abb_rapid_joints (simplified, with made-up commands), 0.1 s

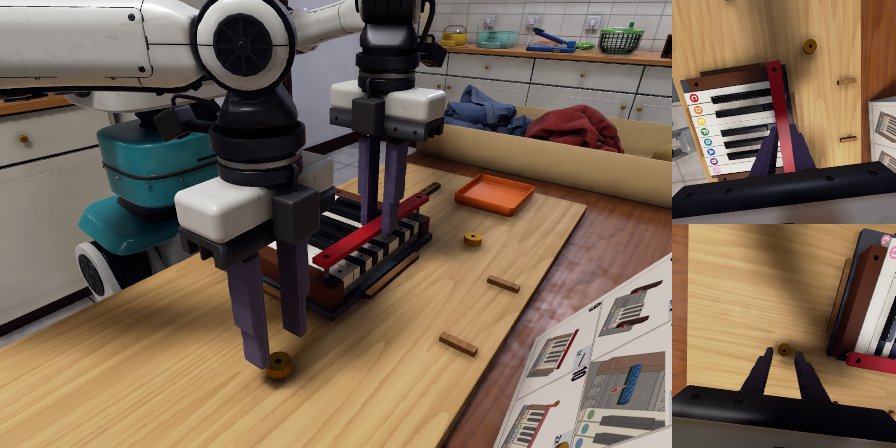R joints 101 40 -99 82 -81 89 -140, 534 -240 866, 0 0 -100, -3 100 0, 40. L joints 103 2 -96 65 104 -91 -28, 509 -25 898, 0 0 -100, 100 -1 0, 21. Torso joints 255. Base. Camera 767 -443 1145, -55 70 -46, 79 62 0
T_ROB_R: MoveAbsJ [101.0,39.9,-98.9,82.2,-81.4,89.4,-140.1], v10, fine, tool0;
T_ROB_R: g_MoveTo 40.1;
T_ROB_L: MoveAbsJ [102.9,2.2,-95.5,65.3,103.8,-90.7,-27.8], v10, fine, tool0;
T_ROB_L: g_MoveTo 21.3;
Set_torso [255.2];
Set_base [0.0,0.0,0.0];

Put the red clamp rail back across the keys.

T_ROB_L: MoveAbsJ [102.7,2.2,-95.6,65.4,103.6,-90.5,-27.7], v10, fine, tool0;
T_ROB_L: g_MoveTo 16.1;
